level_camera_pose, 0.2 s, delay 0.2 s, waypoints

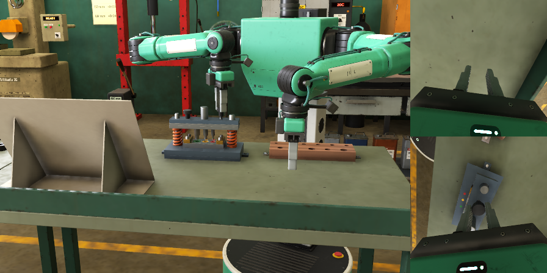R 47 310 1466, 0 100 0, 35 0 -94, 26. L 215 380 1105, 0 100 0, -18 0 -98, 32. Base. Camera 474, 0 27 96, 100 2 0
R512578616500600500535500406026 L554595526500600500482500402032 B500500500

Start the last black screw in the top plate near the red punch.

R512579617502600500535500406000 L554595526500600499483499401032
